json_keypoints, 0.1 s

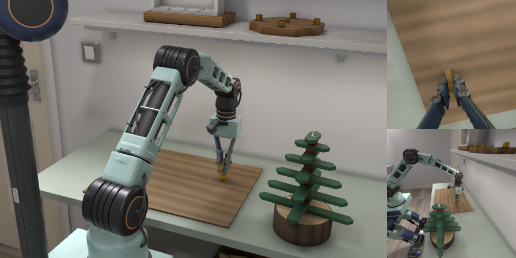R 614 -45 63, 0 0 -100, -3 100 0, 9. Base. Camera -661 -467 746, 85 36 -38, 39 -92 2
{"arm": {"points": [613.6, -45.3, 182.9, 614.1, -59.3, 62.8, 613.3, -30.1, 63.0]}, "base": [0.0, 0.0, 0.000]}

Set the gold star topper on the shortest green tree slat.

{"arm": {"points": [612.8, -45.6, 186.4, 613.3, -55.1, 66.4, 612.8, -34.9, 66.5]}}
